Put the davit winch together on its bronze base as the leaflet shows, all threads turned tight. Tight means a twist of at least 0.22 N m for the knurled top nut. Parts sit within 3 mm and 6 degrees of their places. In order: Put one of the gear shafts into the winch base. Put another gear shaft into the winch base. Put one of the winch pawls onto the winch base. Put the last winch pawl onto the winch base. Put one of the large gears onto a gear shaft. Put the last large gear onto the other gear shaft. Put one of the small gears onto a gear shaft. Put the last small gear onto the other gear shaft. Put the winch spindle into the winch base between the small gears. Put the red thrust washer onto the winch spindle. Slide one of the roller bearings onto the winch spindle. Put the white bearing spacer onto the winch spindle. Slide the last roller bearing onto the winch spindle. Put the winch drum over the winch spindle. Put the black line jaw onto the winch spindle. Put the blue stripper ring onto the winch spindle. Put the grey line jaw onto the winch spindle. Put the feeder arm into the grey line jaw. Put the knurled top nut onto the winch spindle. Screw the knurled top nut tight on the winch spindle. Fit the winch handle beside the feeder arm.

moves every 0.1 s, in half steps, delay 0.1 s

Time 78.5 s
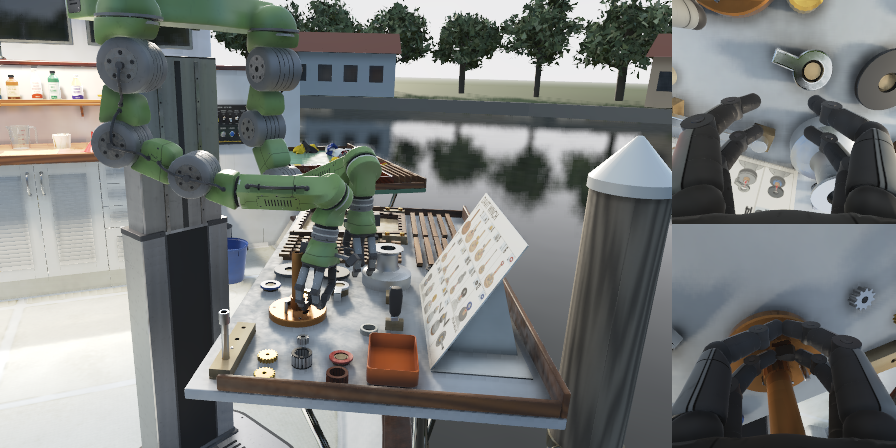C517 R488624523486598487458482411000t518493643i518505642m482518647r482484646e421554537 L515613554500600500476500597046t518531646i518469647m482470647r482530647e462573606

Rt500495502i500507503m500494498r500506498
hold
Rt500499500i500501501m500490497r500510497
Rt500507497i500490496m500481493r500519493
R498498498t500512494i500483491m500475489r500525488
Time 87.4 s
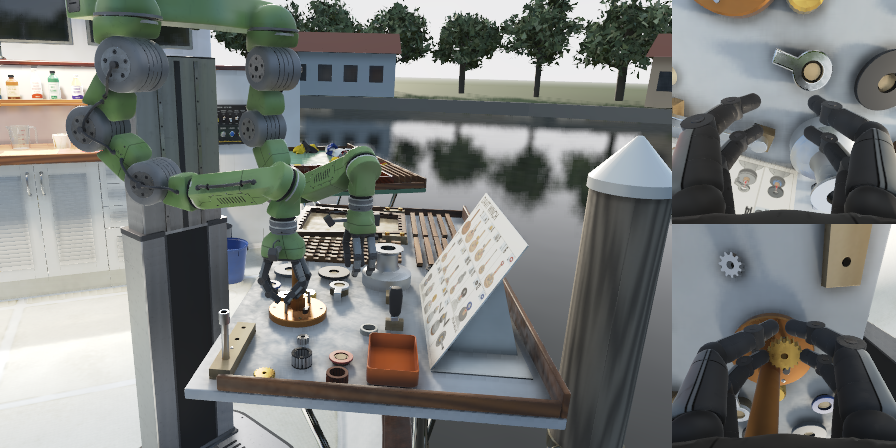C517 R472617517500600500401500516010t518486645i518512644m482525646r482475647e398558537 L515613554500600500476500597046t518531646i518469647m482470647r482530647e463574606

Rt500510496i500486494m500478492r500522492
R498498502500500498500t500512495i500484493m500476491r500524491
Rt500508497i500489495
Rt500501500i500497500m500481494r500519494
Rt500494503i500507504m500491498r500509498
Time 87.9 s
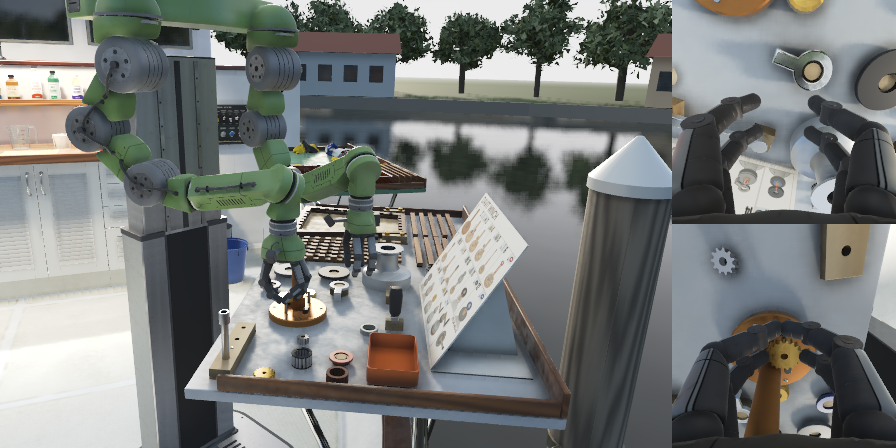C517 R472618518500600500402500519000t518492642i518504641m482524646r482476646e397559537 L515613554500600500476500597046t518531646i518469647m482470647r482530647e463574606

R500500500t500491503i500512504m500496499r500505499
R500502500t500495502i500508502m500493498r500508498
R500506502t500504499i500495498m500483495r500517495
R498512502t500512495i500484493m500475491r500524491
R498528502m500476491
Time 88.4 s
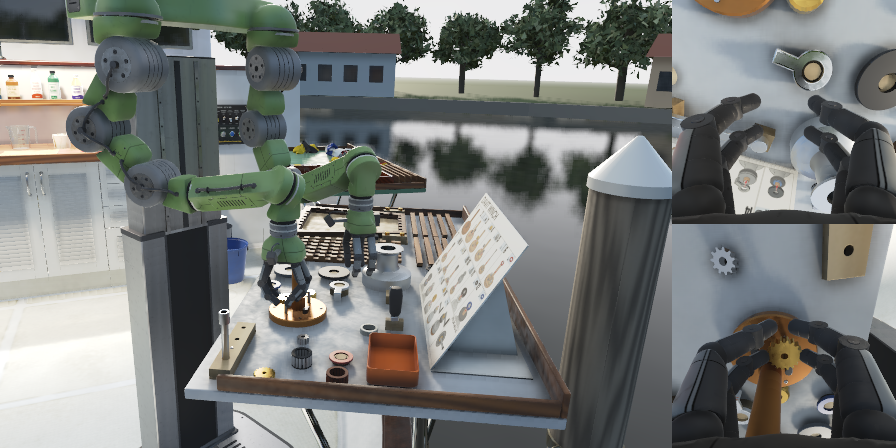C517 R472620518500600500402500519000t518491643i518506642m482524646r482476646e397559537 L515613554500600500476500597046t518531646i518469647m482470647r482530647e463574606

R498542502t500506497i500492496
R498536502t500499500i500501500m500485495r500515495
R498520500t500491503i500512504m500495499r500505499
R500506500m500496499
Rt500495502i500507503m500492498r500508498
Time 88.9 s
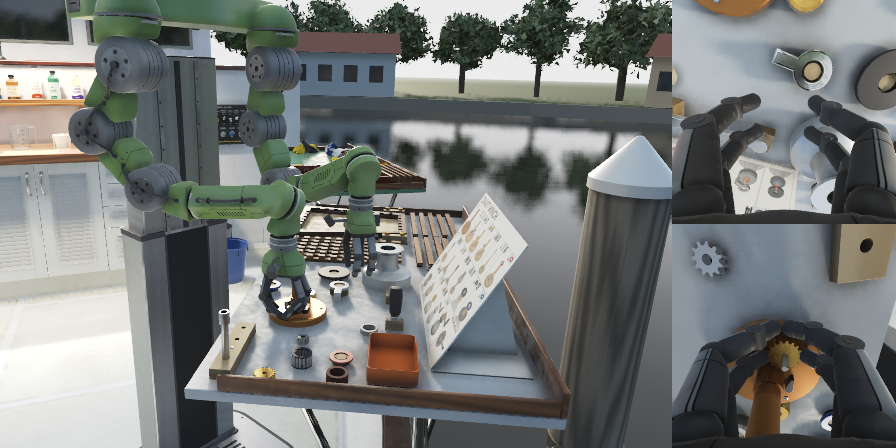C517 R472627518500600500402500519010t518486645i518512644m482525646r482476646e397562537 L515613554500600500476500597046t518531646i518469647m482470647r482530647e463574606

Rt500506498i500492497m500483495r500517495
Rt500512495i500483493m500476491r500524491
hold
Ri500492496 Li500501500m500501500r500499500
Rt500501499i500498498m500480493r500520493 L508478499500512500500
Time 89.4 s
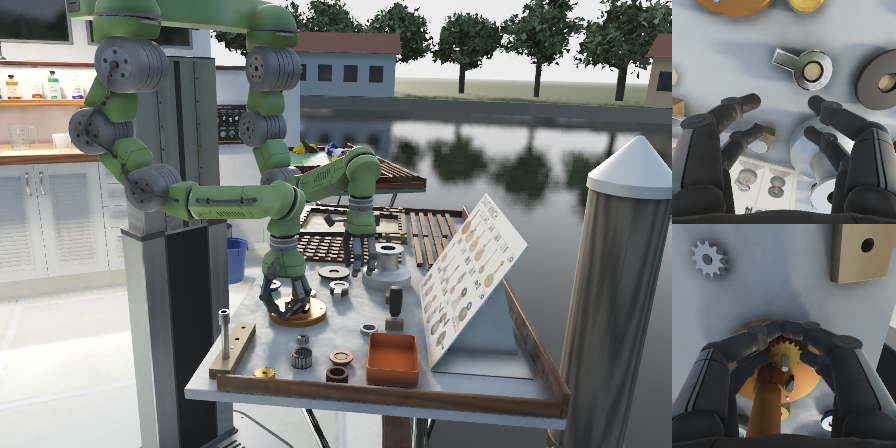C517 R472627518500600500402500519000t518492642i518504641m482524646r482477646e397562537 L515613554500600500476500597046t518531646i518469647m482470647r482530647e463574606

Rt500490502i500511503m500492497r500508497 L523448498500534500500t500495499i500508498m500508498r500492498
Rt500479504i500524505m500504500r500495500 L541422497500552500500t500498500i500503500m500503500r500497500
Rt500477504i500527506m500508501r500492501 L554410496500562500500t500497500i500505499m500505499r500495499
Rt500485502i500519503m500509501r500491501 L558408496500566500500t500492498i500513497m500512497r500488497
Rm500508501r500491501 L556412496500564500500t500499500i500503500m500502500r500498500
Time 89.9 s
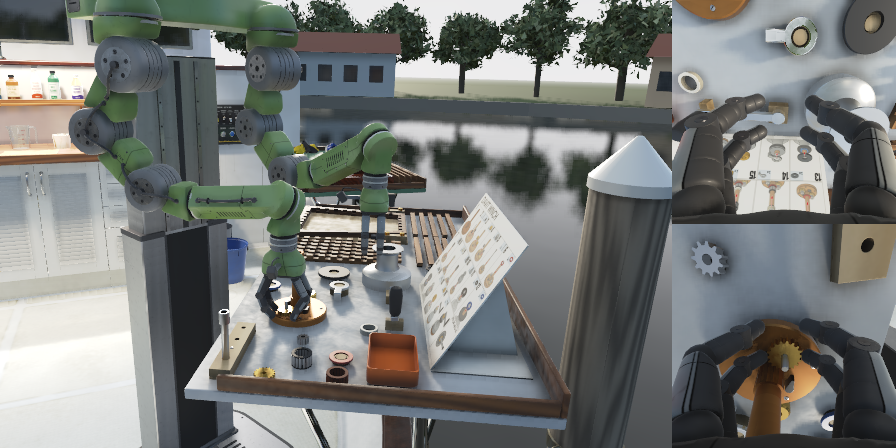C517 R472627518500600500402500519044t518469646i518529646m482529646r482471646e397562537 L526595553500600500520500598033t518526646i518477645m482477645r482523645e471560600

Ri500503500m500507500 L543436498500550500500t500501501i500496501m500496501r500504501
Rr500494500 L529470497500530498500i500492502
R501486496500502500500t500498500i500503500m500507500r500492500 L514494499500514498500m500495501r500505501
R505462485500504500500m500505501
R514452460500520500500i500502500m500501500r500497500
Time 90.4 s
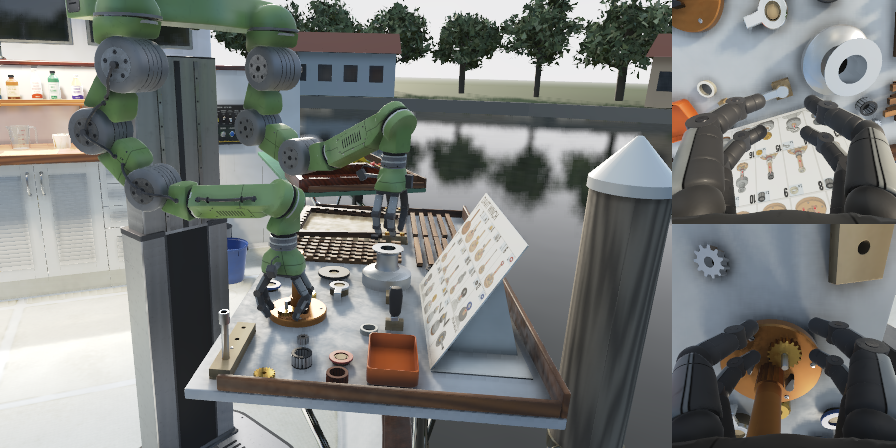C517 R473624516500600500402500520050t518467646i518533646m482537646r482463646e398561537 L533587553500600500544500590038t518527647i518473647m482473646r482527646e476552597

R525464429500544500500m500497500r500502500 L498498502
R529476418500562502500r500504500
R526482424500572502500
R520486437498578500500
R514488448498580500500m500499500
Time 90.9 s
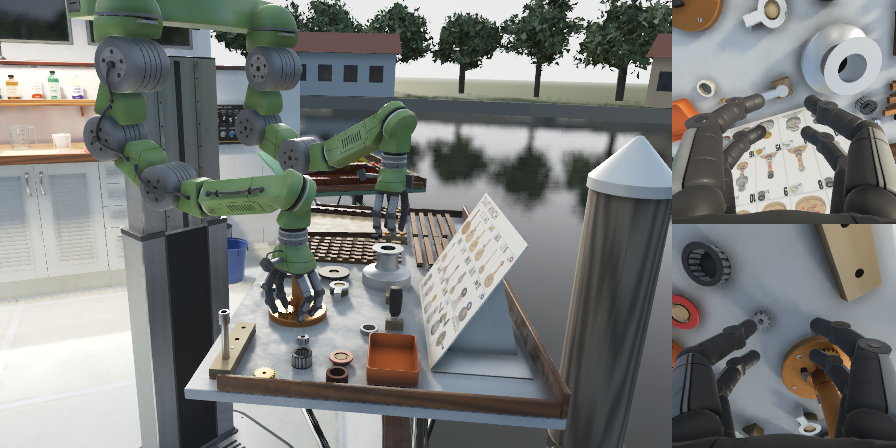C517 R479617500500600501422499563052t518466646i518534646m482535646r482465646e408559531 L533587553500600500544500590038t518527647i518473647m482473646r482527646e476552597

R508490455498578500500
R504492458498578500500
R499492461498578500500
R495494462500578500500
R492496464500578500500
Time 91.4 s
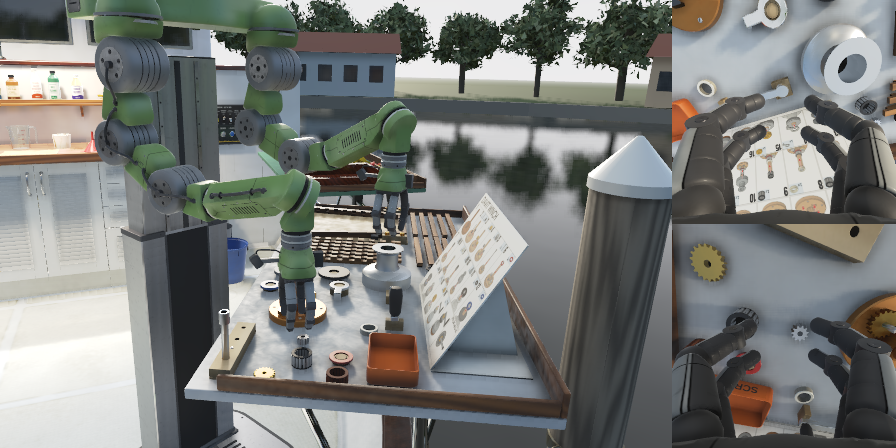C517 R481615487500600500489500599052t518466646i518534646m482534646r482466646e414560525 L533587553500600500544500590038t518527647i518473647m482473646r482527646e476552597

R490496466500580500500
R487496469500578500500
R487496471500578500500
R485498473498578500500
R484498475498580500500
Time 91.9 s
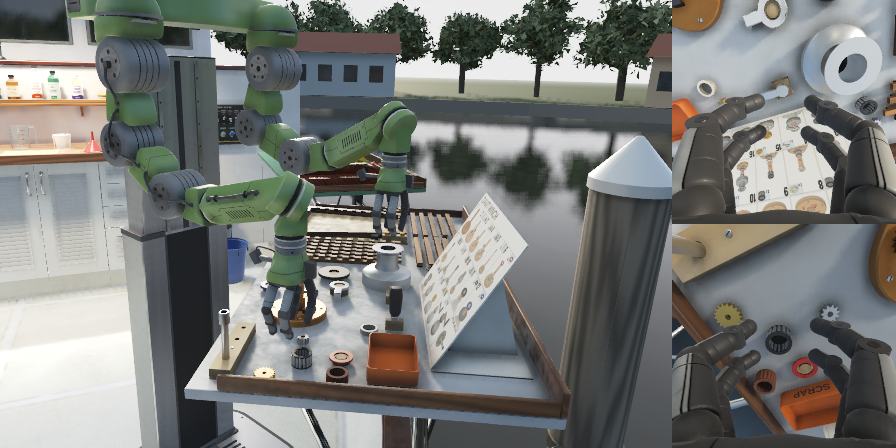C517 R478615479500600500556500583052t518466646i518534646m482534646r482466646e415562522 L533587553500600500544500590038t518527647i518473647m482473646r482527646e476552597

R482500476500580500500
R484498479500578500500
R484500479500578500500
R486500479500578500500
R486504479500578500500
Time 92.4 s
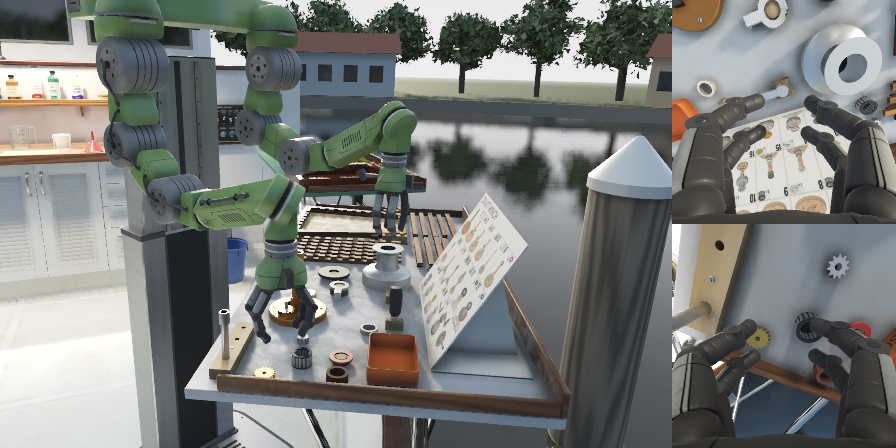C517 R474615473500600500597500526052t518466646i518534646m482534646r482466646e414564520 L533587553500600500544500590038t518527647i518473647m482473646r482527646e476552597

R485506481500578500500
R485510483500580500500
R488510486500580500500
R490518488500570500500
R490526488500558500500
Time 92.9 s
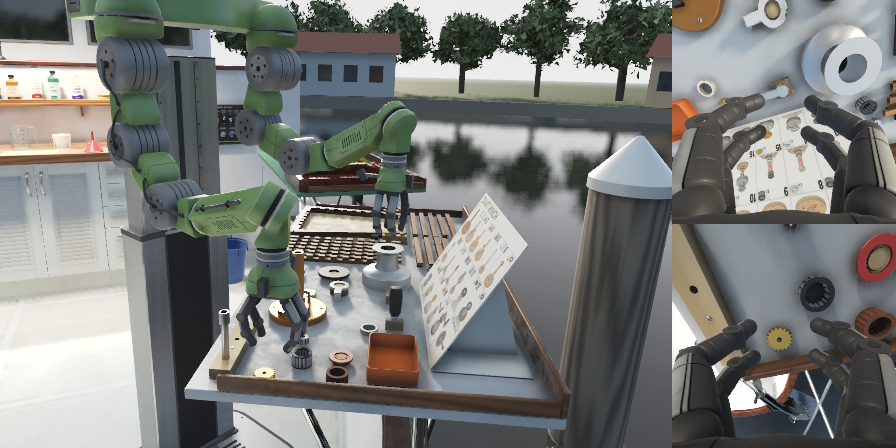C517 R472618468500600501591500458052t518466646i518534646m482534646r482466646e414567518 L533587553500600500544500590038t518527647i518473647m482473646r482527646e476552597

R490530490498538500500
R493530495498518500500
R496522499
R500510502500500500500
hold
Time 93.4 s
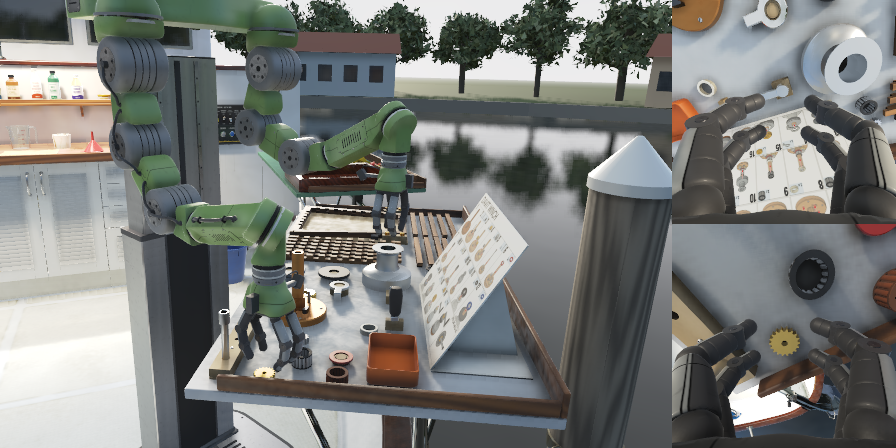C517 R471625466500600500582500442052t518466646i518534646m482534646r482466646e413569518 L533587553500600500544500590038t518527647i518473647m482473646r482527646e476552597

hold
R498498502
hold
Rt500502500i500498500m500498500r500502500 L502494509
R498512502t500504499i500494499m500493499r500507499 L512488535500504500500
R497526504t500502500i500498500m500498500r500502500 L525484564500510500500e496472524
R497528504t500506500i500492499m500491499r500509499 L534490590500522500500
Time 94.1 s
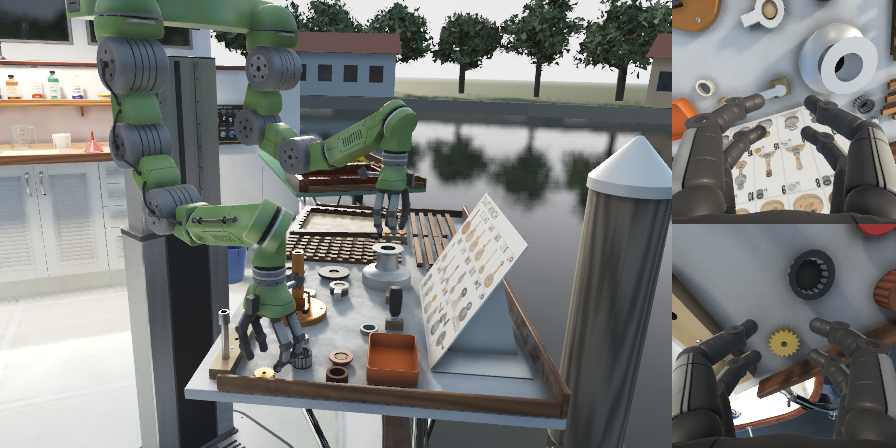C517 R471625466500600500582500443048t518468646i518532646m482532646r482468646e413569518 L534586555500600500545500590038t518527647i518473647m482473646r482527646e476551598

R500520502t500502501i500498501m500498501r500502501 L544498602500536500500
R500512502t500507501i500493501m500493501r500507501 L552510603500552500500
Rt500510501i500490501m500490501r500510501 L560520594500564500500
Rt500502499i500498499m500497499r500503499 L565530575500574498500
Rt500503498i500493497m500491497r500509497 L567538555502578498500
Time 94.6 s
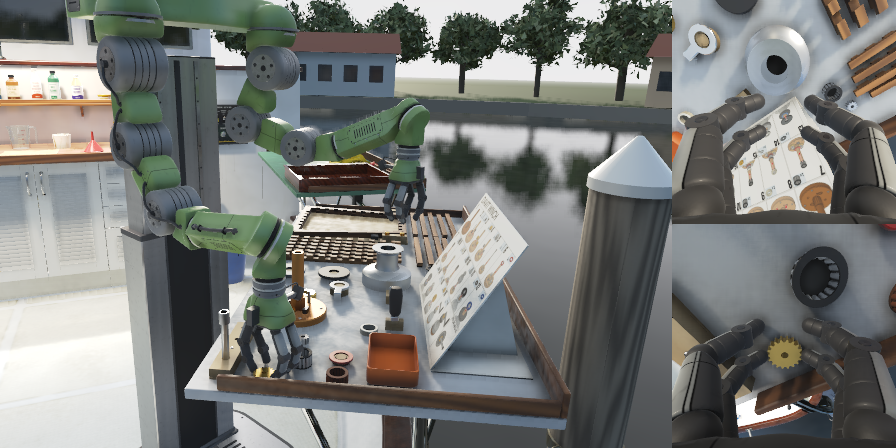C517 R470630466500600500582500443032t518476647i518524647m482525647r482475647e413570518 L546587580499600499574501568038t518527647i518473647m482473646r482527646e477546605

R498502500t500507496i500487494m500483493r500517493 L564544538502582498500
Rt500512495i500482493m500477491r500523491 L560544525500582498500
Rm500478492r500522492 L554544518501582496500
Rt500504498i500494498 L550540513501582496500
Rt500501500 L547538511498582498500
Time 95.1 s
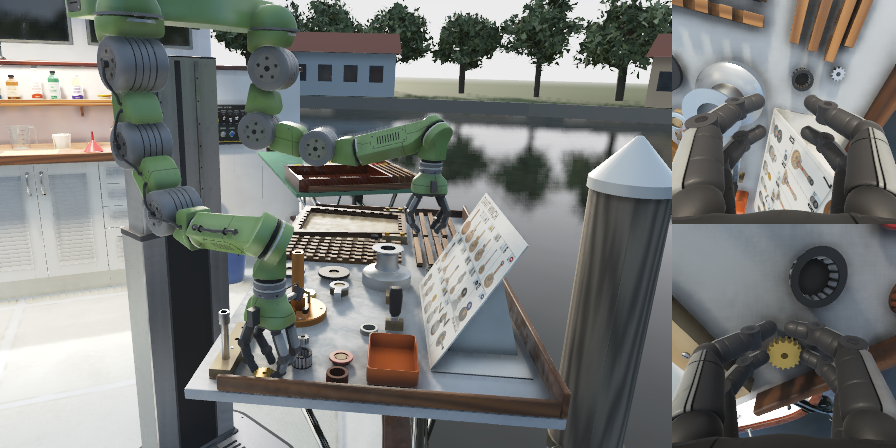C517 R471631466500600500582500443003t518488642i518506640m482524646r482476646e413570518 L563598590499600500600501502038t518527647i518473647m482473646r482527646e488546606

Rt500500501i500501501 L543536510498582498500
L541534510500582498500
L541532510500582498500
L539530507498582498500
L537530509498582498500
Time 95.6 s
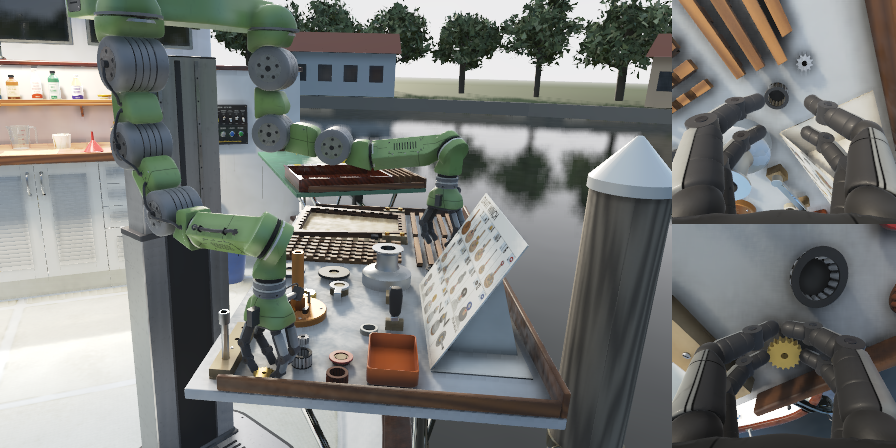C517 R471631466500600500582500443001t518488642i518506640m482524646r482476646e413570518 L576609593499600500571501429038t518527647i518473647m482473646r482527646e501544606

R498498502 L535528509500582498500
R497490504 L533528508500582498500
R503460507500496500500 L531526508498582498500
R511434516500494500500 L529526507498582498500
R534444549500490498500e508488499 L527524509500578498500e531506500
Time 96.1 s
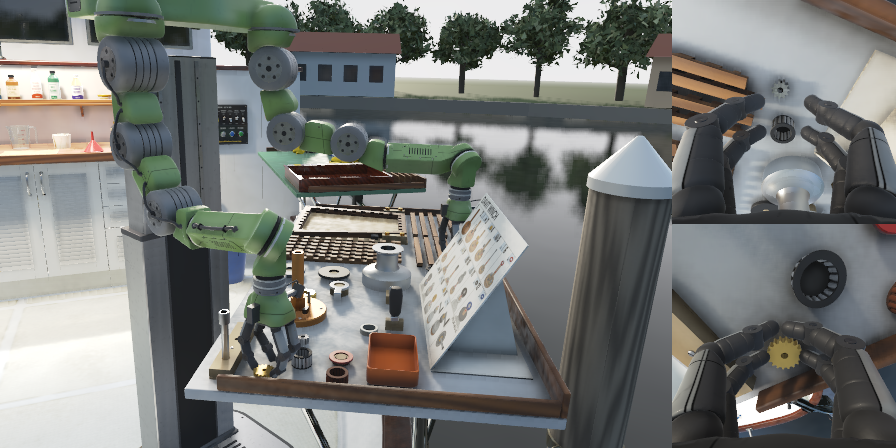C517 R471628467500600500582500443001t518488642i518506640m482524646r482476646e413569518 L584616595499600500512500401038t518527647i518473647m482473646r482527646e509542606

R555470579500488500500e519494520 L521524508500570498500e527510499
R568486596500486500500e516496513 L513524505500548498500e518510499
R570488596500486500500e531496522 L508520501498528498500
R565492598502486500500 L500512500
R563492599502486500500
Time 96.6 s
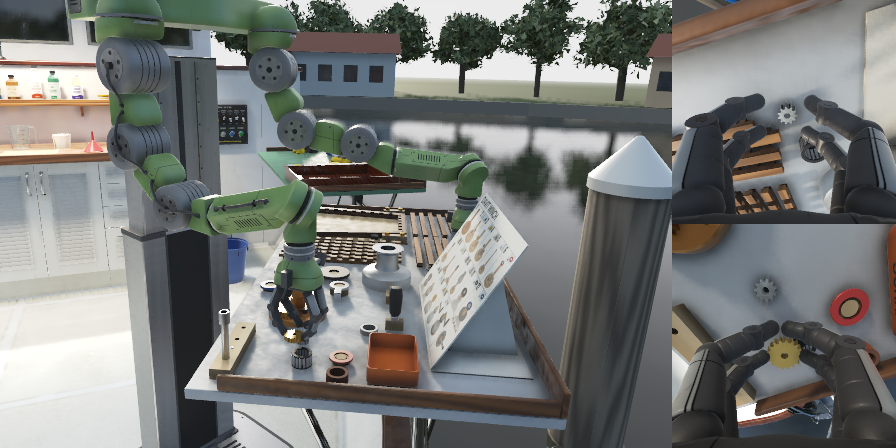C517 R485619486500600499588500452001t518488642i518506640m482524646r482476646e418568524 L590623597499600500461500408038t518527647i518473647m482473646r482527646e515543606

R557494600500488498500
R552496603500488498500
R547496606502486498500
R545496610502486498500
R539498611500486500500
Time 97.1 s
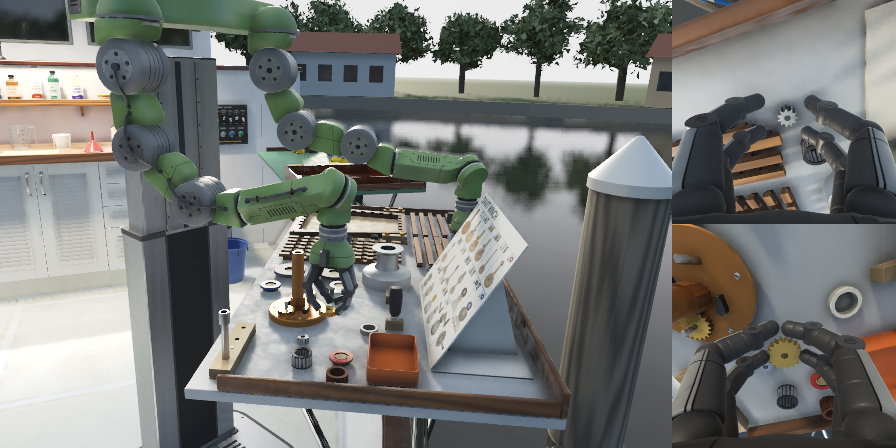C517 R500618513500600500593500463001t518488642i518506640m482524646r482476646e425567531 L590623597500600500460500408038t518527647i518473647m482473646r482527646e514544606

R527496609500486500500
R488492595502486498500
R447490578502488498500
R412488545502488498500
R405490517500488500500
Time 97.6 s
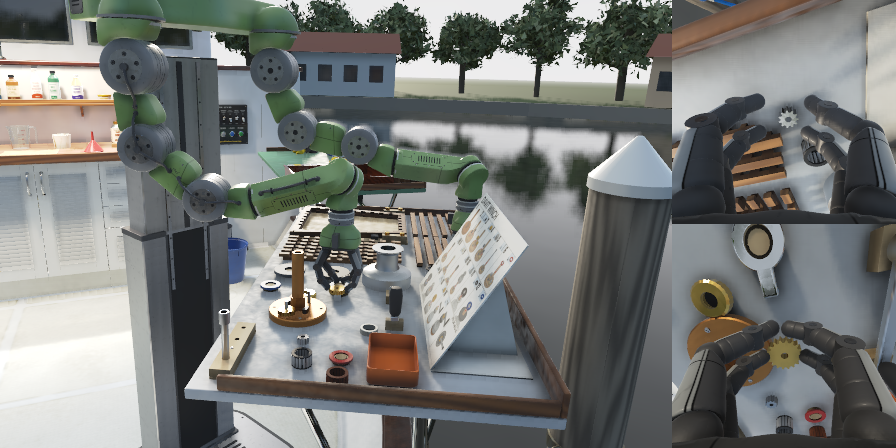C517 R499617540500600500597500476001t518488642i518506640m482524646r482476646e420569540 L590623597500600500460500408038t518527647i518473647m482473646r482527646e514544606

R426502503
R460512499502496502500
R484512497
R496504499
R498500500500500500500
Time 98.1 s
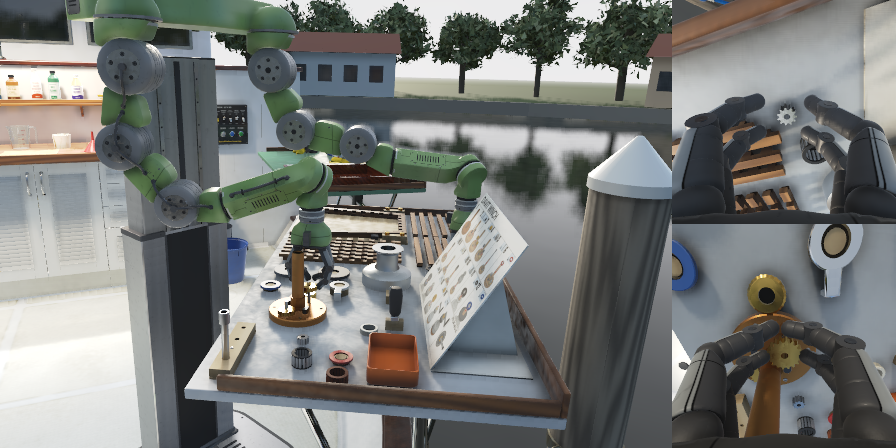C517 R486618541500600500598500481001t518488642i518506640m482524646r482476646e411571539 L589623597500600500460500408038t518527647i518473647m482473646r482527646e515544606

hold
hold
hold
hold
L498500500
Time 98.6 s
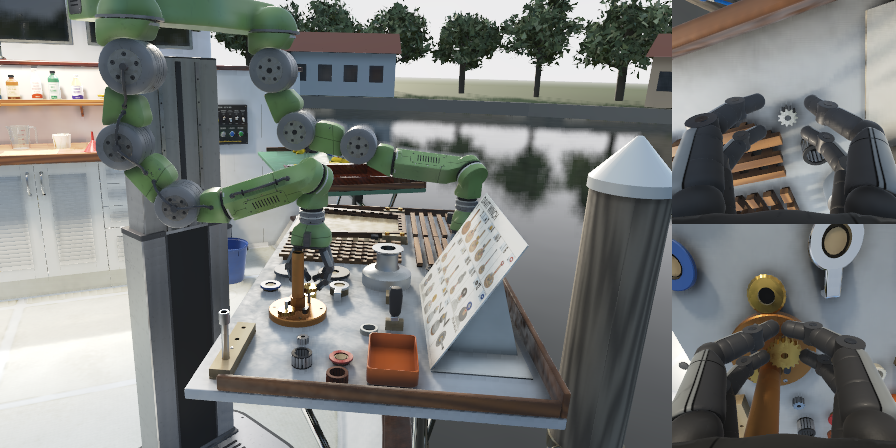C517 R486618541500600500598500481001t518488642i518506640m482524646r482476646e410571539 L590623597500600500460500408038t518527647i518473647m482473646r482527646e514544606

R498500500 L498500500
hold
hold
hold
hold
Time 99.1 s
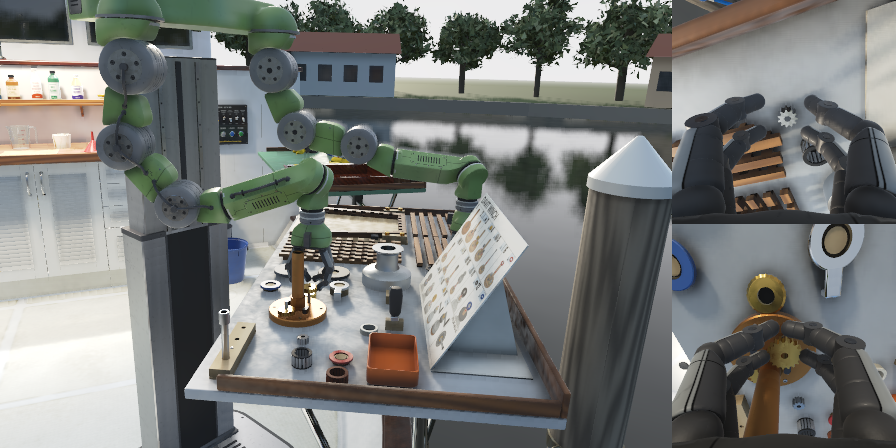C517 R486618541500600500598500481001t518488642i518506640m482524646r482476646e410571539 L590623597500600500460500408038t518527647i518473647m482473646r482527646e514544606

L496498499
R496500499
R494500499
hold
R496500499
R496504499
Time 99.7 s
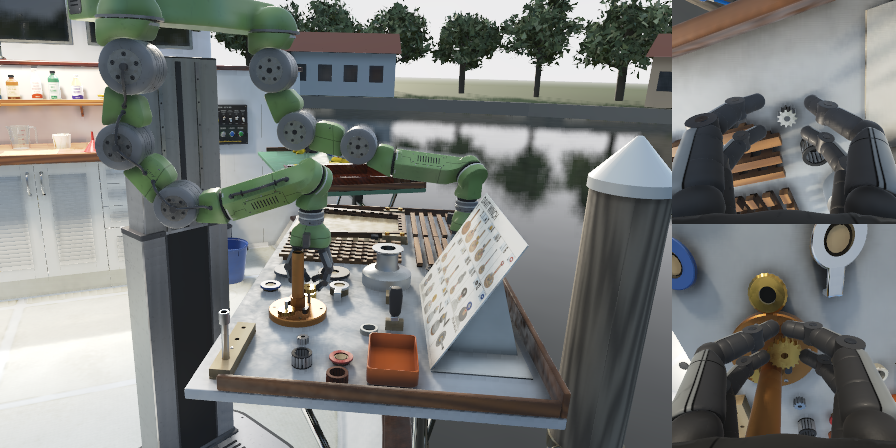C517 R486618541500600500598500481001t518488642i518506640m482524646r482476646e410571539 L590624597500600500460500408038t518527647i518473647m482473646r482527646e514544606

R496506499
R498514500
R498532500
R496542501
R496530499
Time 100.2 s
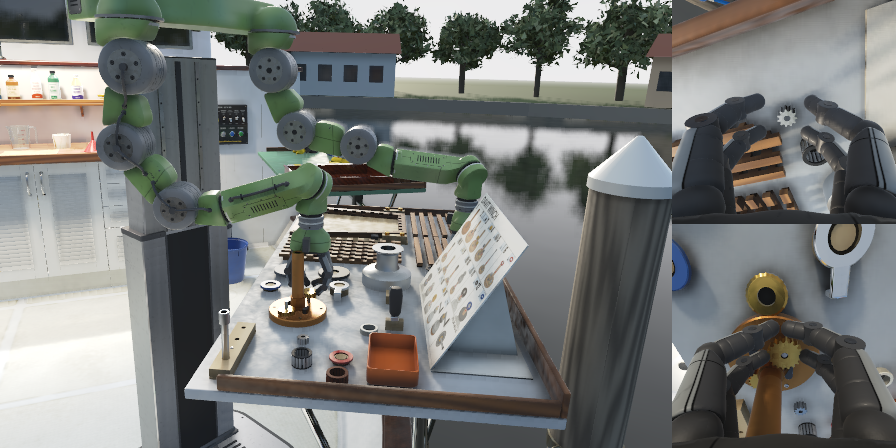C517 R486624541499600500598501481001t518488642i518506640m482524646r482476646e409573539 L590623597500600500460500408038t518527647i518473647m482473646r482527646e514544606

R496514499
R496504499
hold
hold
hold
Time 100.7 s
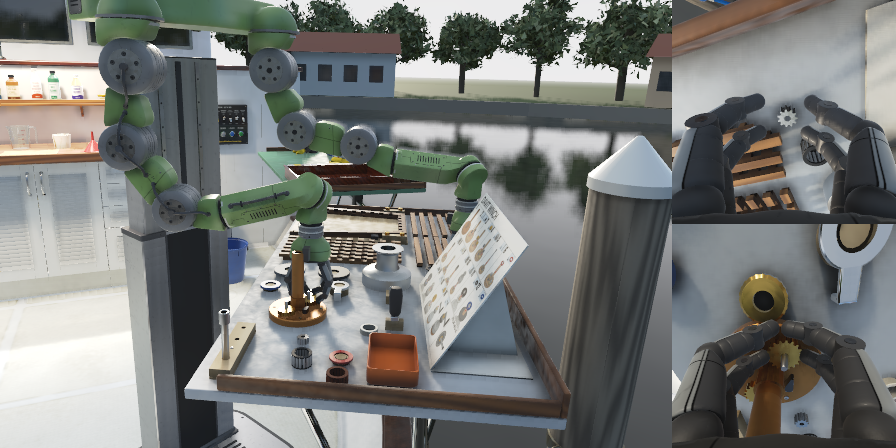C517 R486627541500600500598500481001t518488642i518506640m482524646r482476646e409574539 L590623597500600500460500408038t518527647i518473647m482473646r482527646e514544606

hold
hold
hold
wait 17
Rt500496501i500504502m500483495r500516495
Rt500488503i500515505m500495499r500504499
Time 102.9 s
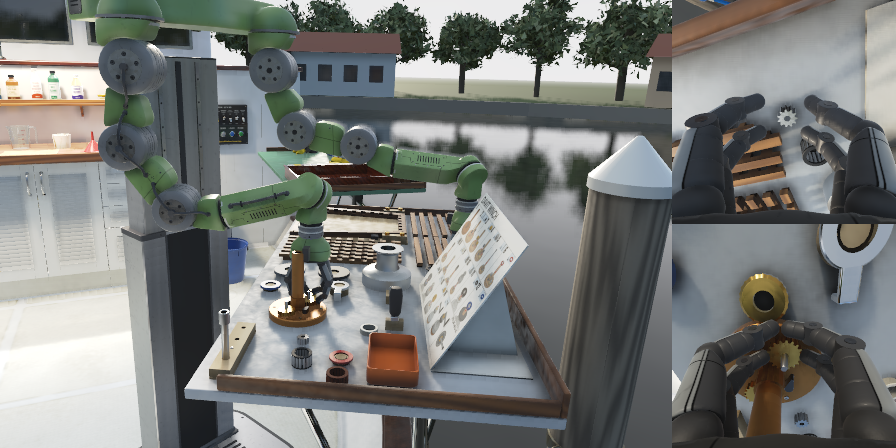C517 R486627541500600500598500481002t518488642i518506641m482524646r482476646e409574539 L590624597500600500460500408038t518527647i518473647m482473646r482527646e514544606

Rt500482504i500524506m500506500r500494500
Rt500484503i500522504m500508500r500492500
Rm500508500r500491500
Rt500494501r500495501
Rm500501500r500495501
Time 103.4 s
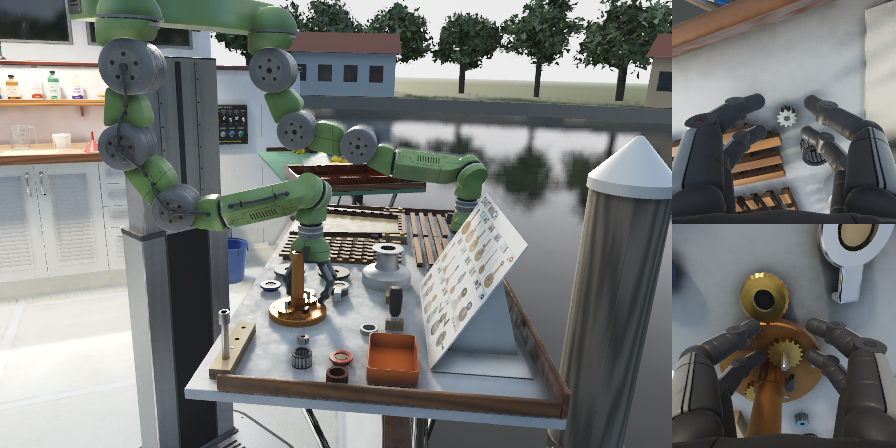C517 R486627541500600500598500481045t518469646i518530646m482532646r482471646e409574539 L590623597500600500460500408038t518527647i518473647m482473646r482527646e514544606

R498500502t500499500r500495501
R499492516r500495501
R504482533r500495501
R524472537r500499500
R546468529500498500500t500501500i500499500m500499500r500502500
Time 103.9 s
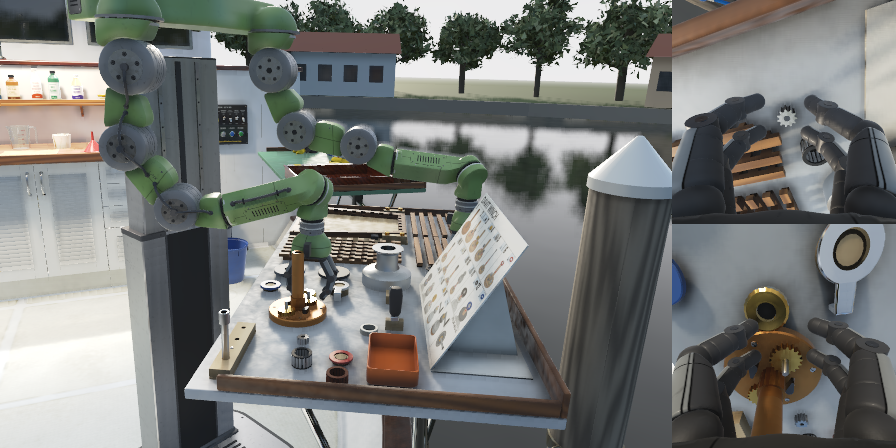C517 R487624546500600500598500481048t518467646i518531646m482532646r482466647e411573540 L589623597500600500460500408038t518527647i518473647m482473646r482527646e514544606

R573476501500492500500t500505500i500496500m500496500r500505499
R591488472500484498500r500505500
R571496434500476498500t500504500m500496500r500505500
R534496403500470498500t500504499i500495499m500494499r500506499
R499498386500460498500t500501500i500500501m500500501r500501500
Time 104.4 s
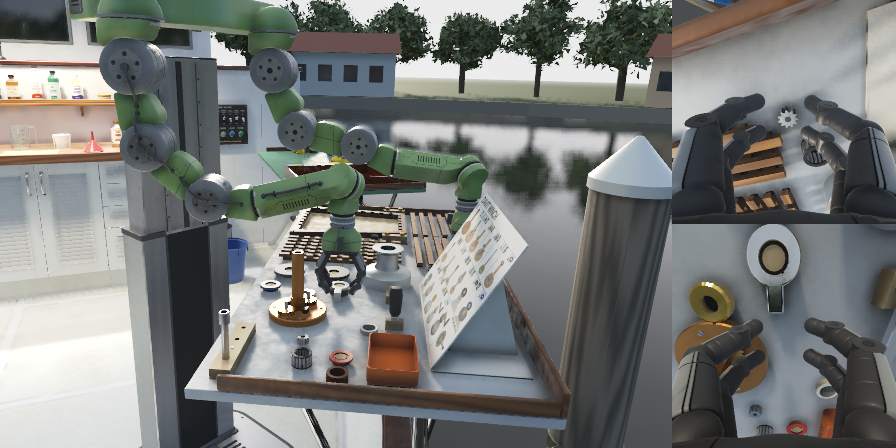C517 R505621536499600500600501497038t518473646i518527646m482527646r482472646e428567538 L590624597500600500460500408038t518527647i518473647m482473646r482527646e514544606

R479496382500450498500t500503499i500496499m500496499r500505499
R466498386500442500500t500499501i500501501m500501501r500499501
R463498390498434500500
R446500407498426500500
R426498425498420500500r500499500
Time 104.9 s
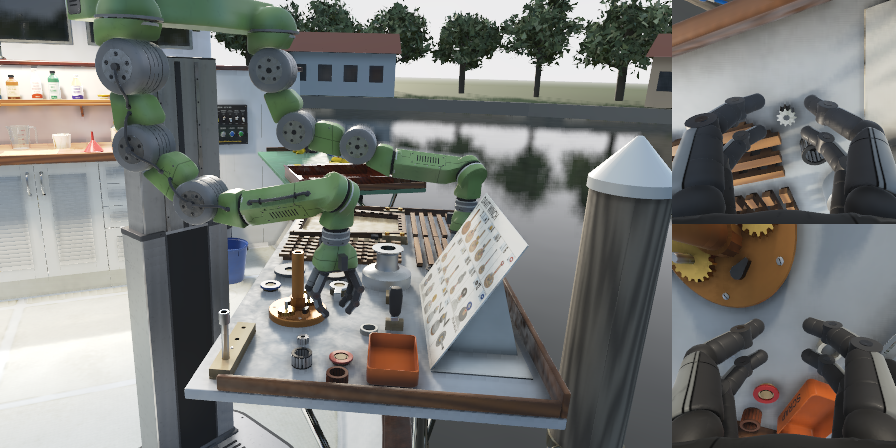C517 R497621507500600501587500549038t518473647i518527647m482527647r482473647e424566529 L590623597500600500460500408038t518527647i518473647m482473646r482527646e514544606

R412498449498420500500e437500501
R413500466498424500500
R434508482498444500500
R463518491500468502500
R486516497500486502500
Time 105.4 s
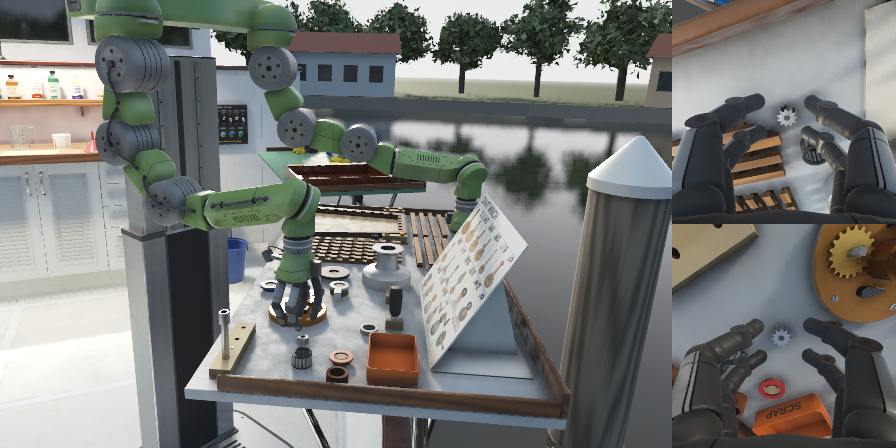C517 R480622498501600500549499587038t518473647i518527647m482527647r482473647e410568530 L589623597500600500460500408038t518527647i518473647m482473646r482527646e515543606

hold
R498502500
hold
hold
hold
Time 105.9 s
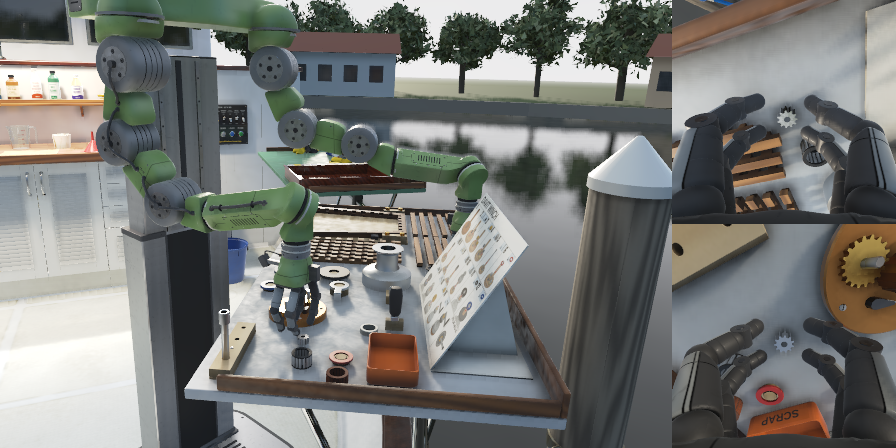C517 R480623498500600500547500588038t518473647i518527647m482527647r482473647e410568530 L590624597500600500460500408038t518527647i518473647m482473646r482527646e514543606

R496514501t500502499i500497499m500497499r500502499
R496532499t500507498i500491498m500490498r500509498
R498534500t500503499i500496499m500496499r500504499
R498526500t500507499i500491498m500491498r500510498
R498514502t500502501i500499501m500499501r500501501
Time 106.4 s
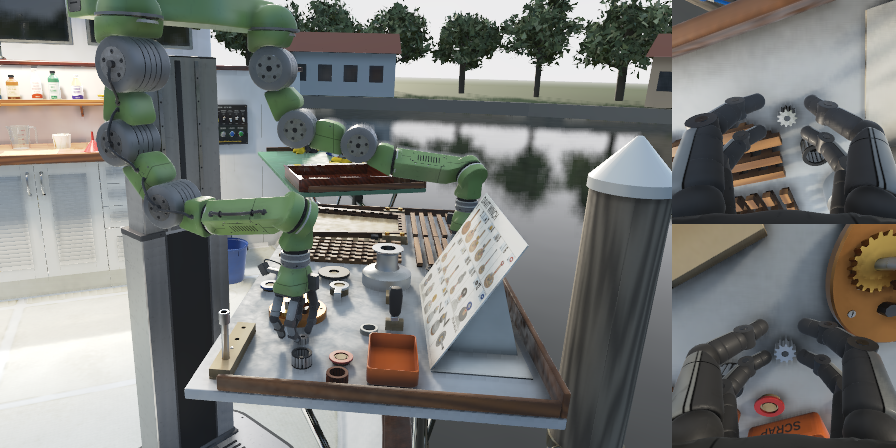C517 R480630498500600500547500588027t518478646i518521645m482521645r482479645e409569530 L590624597500600500460500408038t518527647i518473647m482473646r482527646e515543606

R496506499t500503501i500498501m500498501r500502501
Rt500503501i500498501m500503501r500497501
Rt500504501
Rt500505500i500496500
Rt500505500i500496500
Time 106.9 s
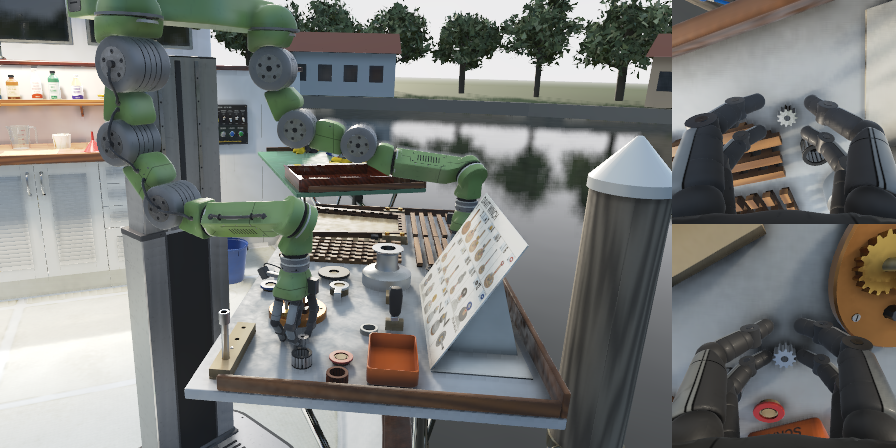C517 R480630498500600500547500588017t518484647i518517646m482522646r482478646e409570530 L590623597500600500460500408038t518527647i518473647m482473646r482527646e515543606

Rt500506499i500496500
Rt500505500i500496500
Ri500496500
Rt500499500i500498500
Rt500505498i500492497m500491498r500509498
Rt500501500i500499500m500498500r500501500
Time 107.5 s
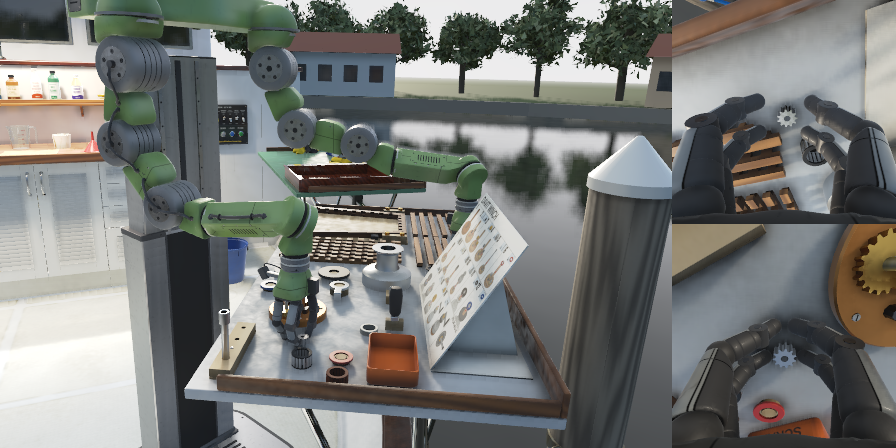C517 R480630498500600500547500588005t518490647i518511646m482522646r482478646e409570530 L590623597500600500460500408038t518527647i518473647m482473646r482527646e515543606

Rt500500501i500499501m500496501r500503501
Rt500501499i500498499m500496499r500504499
Rt500508496i500488495m500487495r500513496
R498496502500498500500t500514493i500481490m500479491r500521491
R498480502500486500500t500512494i500483491m500480491r500521491
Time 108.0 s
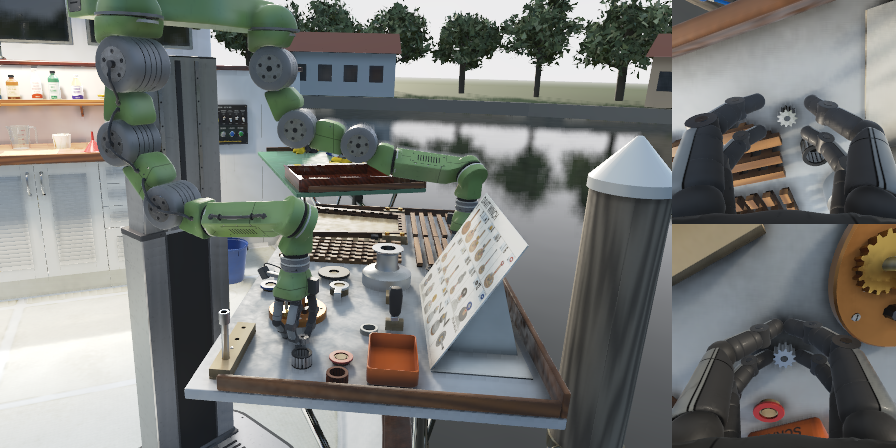C517 R480630498500600500547500588000t518494645i518506644m482517646r482482646e409570530 L590623597500600500460500408038t518527647i518473647m482473646r482527646e515543606

R493458503500472500500t500505498i500492496m500489496r500511496
R477442512500454500500t500498501i500502501m500499500r500501500
R458438529500440500500t500497501
R444446553500442500500t500498500i500502500r500502499
R442462573500452500500t500502499i500497499m500494498r500506498
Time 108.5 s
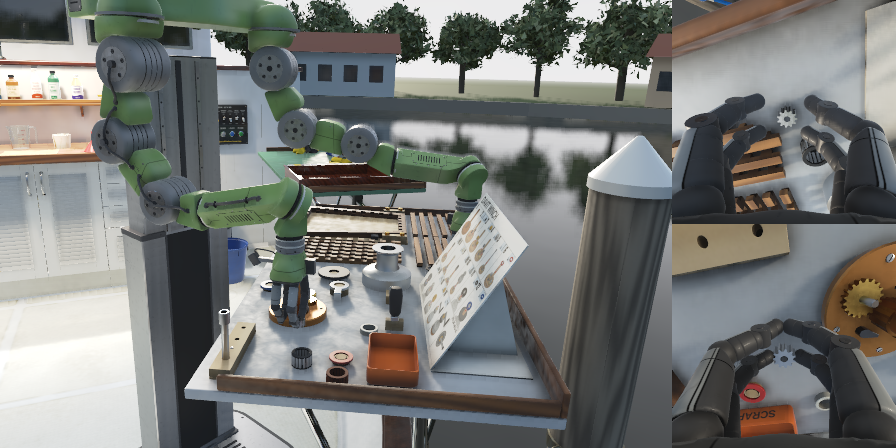C517 R474619502500600500512500599000t518492646i518507645m482518646r482481646e402566534 L590624597500600500460500408038t518527647i518473647m482473646r482527646e515543606

R459480588500462502500t500509495i500489494m500485494r500515494
R484496589502470502500t500513494i500483491m500479491r500521491
R499510563502480500500t500509495i500488493m500484493r500517493
R502520531502490500500t500501499i500498499m500494498r500506498
R500516510t500497501i500503502m500499500r500501500
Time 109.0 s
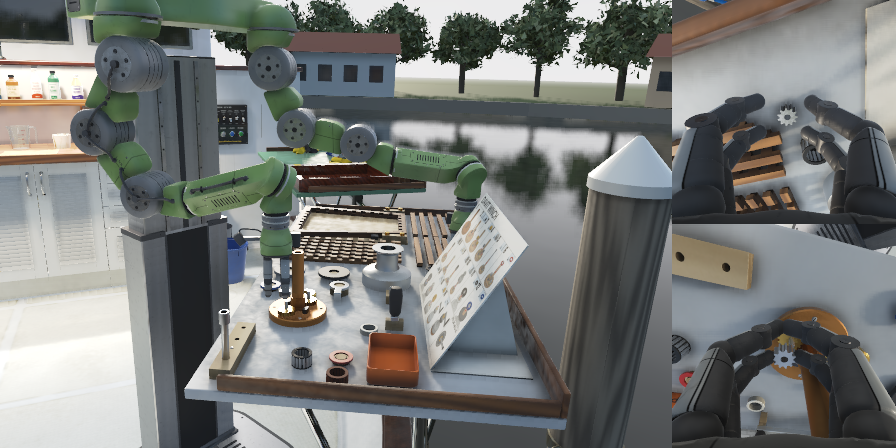C517 R468616521500600500485500599000t518494644i518505644m482517645r482483645e394567538 L590623597500600500460500408038t518527647i518473647m482473646r482527646e515543606

hold
Ri500502501
Rt500505497i500493496m500489496r500511496
Rt500511494i500484491m500481492r500519492
Rt500512494i500483491m500479491r500521491
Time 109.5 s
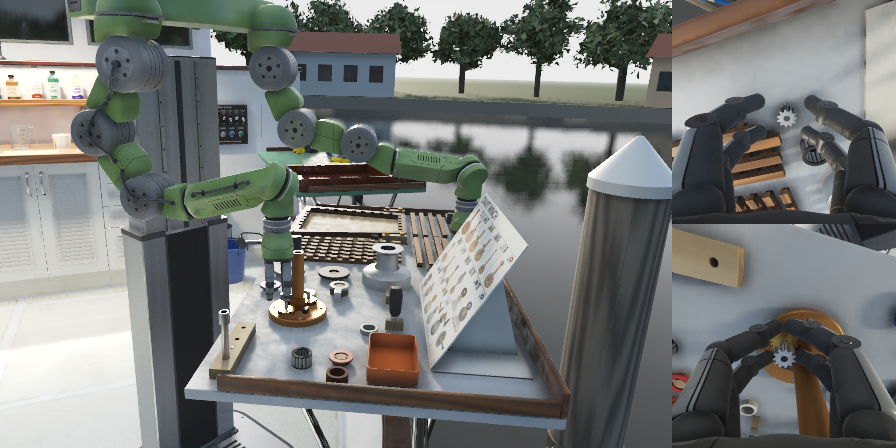C517 R468618521500600500484500599000t518492645i518507645m482518646r482482646e394567538 L590623597500600500460500408038t518527647i518473647m482473646r482527646e515543606

Rt500506498i500491496m500487495r500513495
R498502500t500498501i500502501m500497499r500503499
R496504501t500497502i500504502m500499500r500501500
R496506501t500498501i500503501
R496510501t500500499i500500499m500496499r500504499
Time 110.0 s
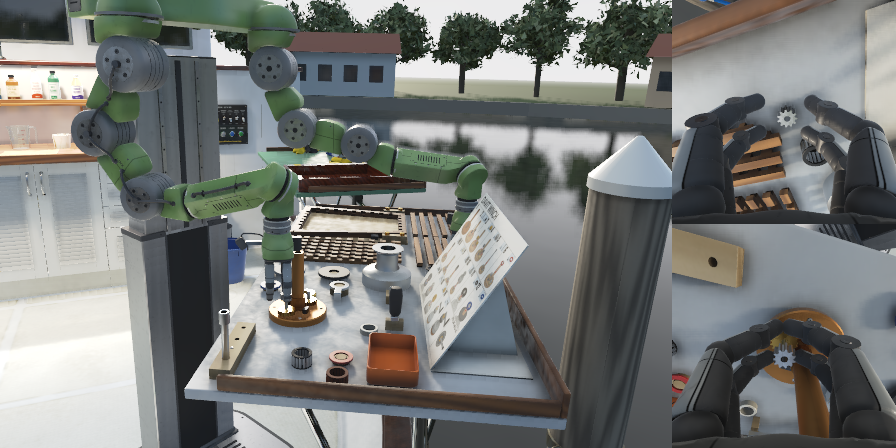C517 R468618522500600500484500599000t518492645i518508645m482518646r482481646e393567538 L590624597500600500460500408038t518527647i518473647m482473646r482527646e515543606

R498518502t500507496i500490495m500487495r500513495
R498526502t500513494i500482491m500479491r500521491
R498522500i500484492
R496514499t500505498i500492497m500487495r500513495
R496506499t500498500i500502501m500497499r500503499
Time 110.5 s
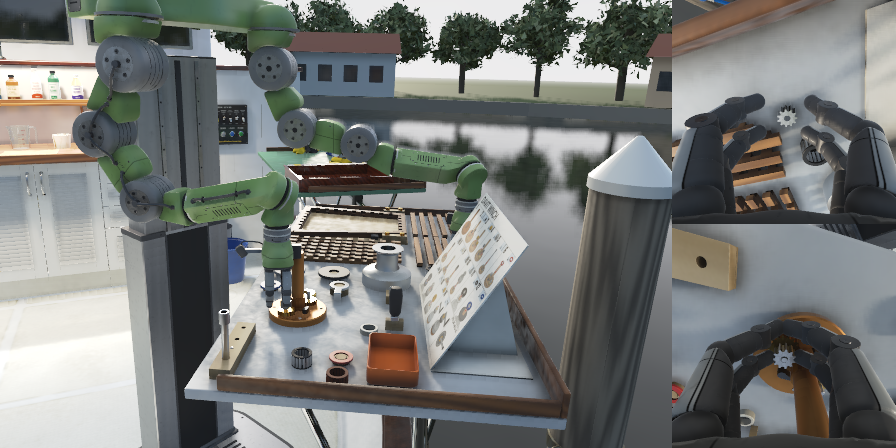C517 R468623522500600500484500599000t518494644i518505643m482517645r482483645e393569538 L590623597500600500460500408038t518527647i518473647m482473646r482527646e515543606

Rt500496501i500504502m500499500r500501500
hold
Rt500501500i500499500m500496499r500504499
R498500500t500507497i500490495m500487495r500513495
Rt500513494i500482490m500479491r500521491
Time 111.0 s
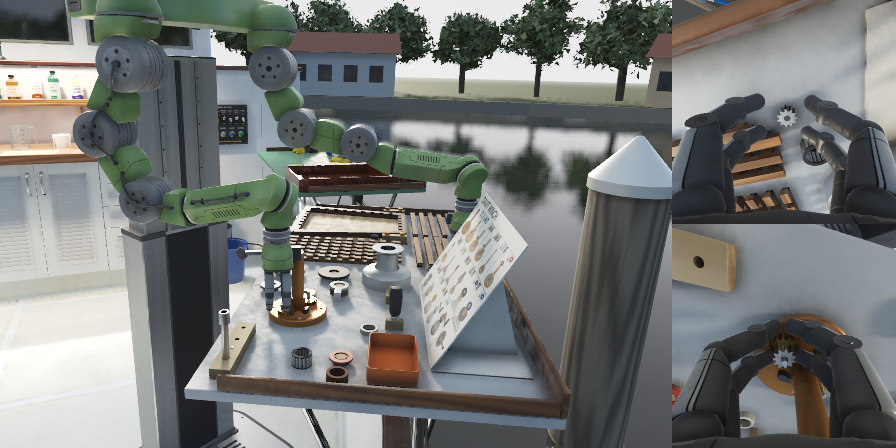C517 R468624522500600500484500599000t518492645i518508645m482518646r482482646e393569538 L590623597500600500460500408038t518527647i518473647m482473646r482527646e515543606

Ri500484491
Rt500504498i500494497m500489496r500511496
Rt500497501i500504502m500499500r500501500
hold
hold
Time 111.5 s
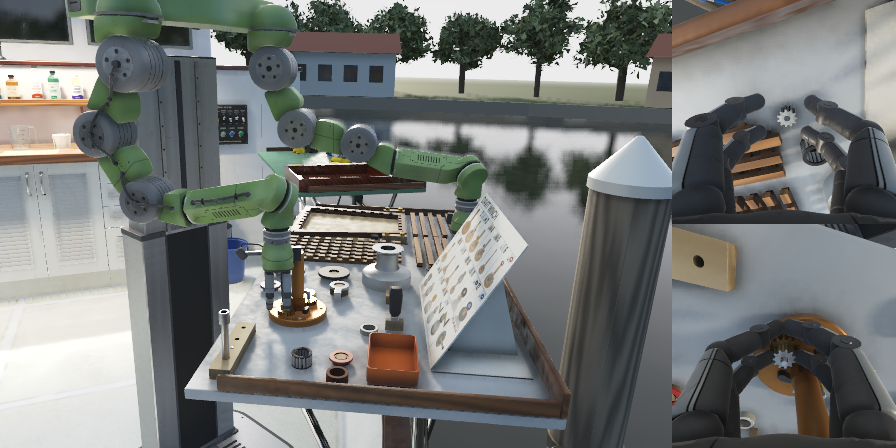C517 R468624522500600500484500599000t518492644i518507644m482518646r482482646e393569538 L590623597500600500460500408038t518527647i518473647m482473646r482527646e515543606

Rt500502499i500497499m500494498r500506498
Rt500508497i500488495m500485495r500515495
Rt500512494i500482490m500479491r500521491
Rt500508497i500488494m500484494r500517494
Rt500501500i500499499m500494498r500506498
Rt500497502i500504502m500499500r500501500
Rt500497501
